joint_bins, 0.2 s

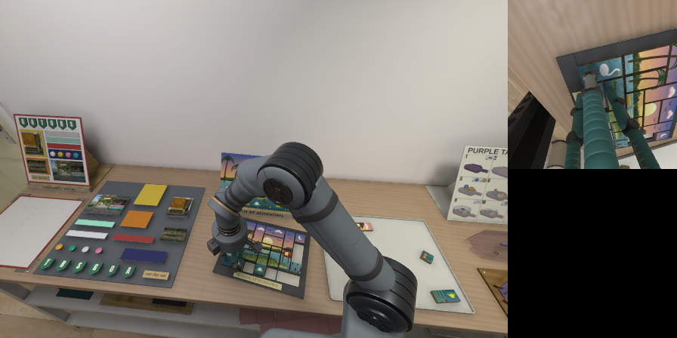R joints 16 -80 41 107 -10 37 -57, 372 286 35, 0 0 -100, 93 36 0, 47. Torso joints 776. Base. Camera 23 178 777, 73 8 -67, 11 -99 0

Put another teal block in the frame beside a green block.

128 129 121 130 126 134 128 93 128 128 128 128
